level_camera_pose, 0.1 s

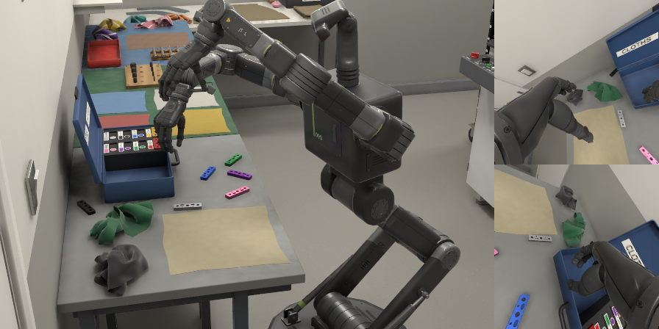R -230 822 1824, 1 100 0, -52 0 -85, 33, tips 15 23 124, 23 71 125, 6 71 125, -10 41 66, -22 39 59. L -171 581 1639, 0 100 0, 89 0 45, 96, tips 15 12 123, 21 -106 124, 4 -106 125, -13 -107 122, -28 -104 102. Base. Camera 1808, 0 44 90, 100 1 0
R443706706501600500448500415033t500500500i500500500m500500500r500500500l500500500 L457645660500600500589500545096t500500500i500500500m500500500r500500500l500500500 B500500500

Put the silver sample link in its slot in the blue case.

R445708697501600500462500407033
